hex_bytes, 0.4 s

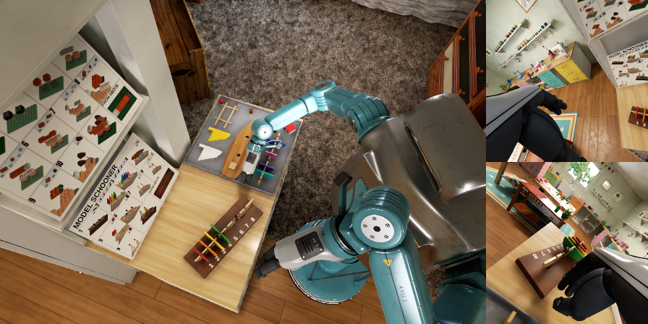R 25 1156 536, -7 99 -13, -44 -15 -88, 13, tips 15 33 124, 21 60 126, 4 61 126. L 89 603 111, 0 100 0, 94 0 33, 96, tips 15 12 123, 21 -106 124, 4 -106 125. Base. Camera 1273, 0 88 47, 100 0 0

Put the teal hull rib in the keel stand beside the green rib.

85349A88C7EC81B724DEF800800800800800800800800800800800800800800800000800800800800800800800800800800800800
